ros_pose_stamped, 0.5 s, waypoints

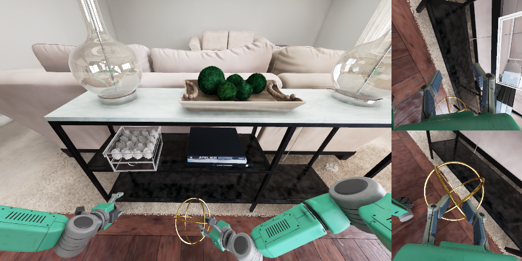R 389 -35 202, 57 58 -59, 71 -71 0, 28. L 436 331 276, 73 -1 -68, 68 -1 73, 65. Base. Head 0 36. Camera 129 1 896, 81 0 -59, 0 -100 0
right_pose: {position: {x: 0.3886, y: -0.0346, z: 0.2020}, orientation: {x: -0.823, y: -0.340, z: -0.420, w: 0.176}}
right_gripper: {position: 0.0279}
left_pose: {position: {x: 0.4358, y: 0.3315, z: 0.2762}, orientation: {x: 0.652, y: 0.644, z: 0.280, w: 0.285}}
left_gripper: {position: 0.0646}
base: {forward: 0.0000, left: 0.0000, turn_left: 0.000}
head: {pan: 0.000, tilt: 0.631}

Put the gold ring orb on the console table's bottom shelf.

right_pose: {position: {x: 0.5347, y: -0.1421, z: 0.1693}, orientation: {x: -0.829, y: -0.119, z: -0.542, w: 0.070}}
right_gripper: {position: 0.0005}
left_pose: {position: {x: 0.4359, y: 0.3312, z: 0.2764}, orientation: {x: 0.652, y: 0.644, z: 0.280, w: 0.286}}
base: {forward: -0.0001, left: 0.0000, turn_left: 0.000}
